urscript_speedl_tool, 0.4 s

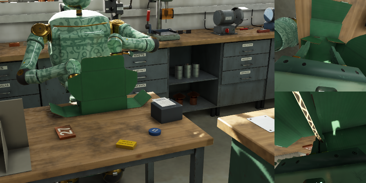R -307 593 1586, 22 80 -55, 94 -1 35, 2. L -104 511 1725, 9 99 -5, 22 -7 -97, 66. Base. Camera 644, 0 32 95, 100 2 0

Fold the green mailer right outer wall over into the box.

speedl(in_tool([0.002, 0.001, 0.000, 0.01, -0.02, -0.01]), a=5) # right
rq_move(255) # right
speedl(in_tool([-0.006, -0.015, 0.005, 0.11, -0.10, -0.23]), a=5) # left
rq_move(102) # left
set_base([0.000, 0.000, 0.000])
